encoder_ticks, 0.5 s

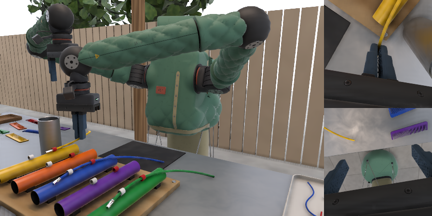R joints 113 42 -92 107 111 -98 67, 697 -138 1053, 0 0 -100, 0 -100 0, 110. L joints 115 27 -114 93 110 -77 79, 819 50 907, 3 1 -100, 32 -95 0, 4. Torso joints 465. Camera 1313 587 1127, -86 -46 -20, -47 88 0
3336,2524,1004,3268,3306,935,2806,110,3356,2351,752,3108,3302,1173,2942,4,465

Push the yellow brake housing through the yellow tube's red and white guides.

3336,2524,1004,3268,3306,935,2806,110,3340,2341,762,3062,3344,1144,2911,0,465
